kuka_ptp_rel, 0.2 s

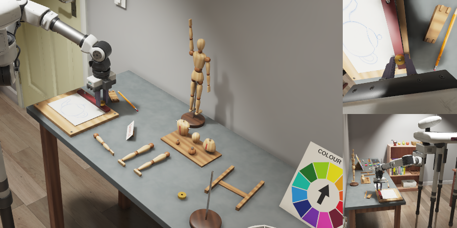R joints -55 104 107 122 87 68 -153, 649 -11 49, 0 1 -100, 100 0 0, 25. Torso joints 667. Base. Camera -373 -1293 1056, 63 56 -54, 69 -72 6

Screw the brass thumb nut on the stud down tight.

PTP_REL {A1 -0.07, A2 0.04, A3 -0.01, A4 0.26, A5 0.27, A6 -0.13, A7 -0.50}
GRIP(0.0)
